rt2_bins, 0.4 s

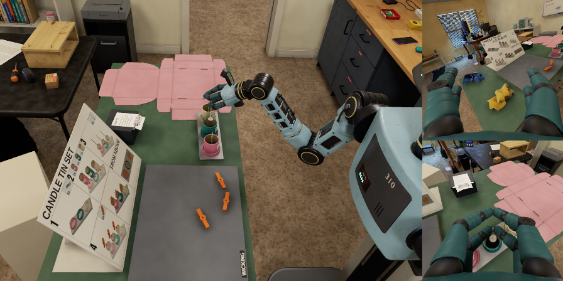R 498 -489 185, 72 -41 -56, -49 -87 1, 0, tips 19 -6 131, 19 7 131, -19 8 131, -19 -8 131. L 381 308 286, 82 -55 -16, -58 -78 -24, 112, tips 19 66 131, 19 -66 131, -19 -66 131, -19 66 131. Base. Camera 557 478 920, -5 -71 -70, -100 3 5

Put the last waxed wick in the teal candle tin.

0 128 129 128 128 128 128 255 128 128 128 128 128 128 128 128 128 128 128 128 128 128 128 128 128 128 0 128 128 128 128 128 128 128 128 128 128 128 128 128 128 128
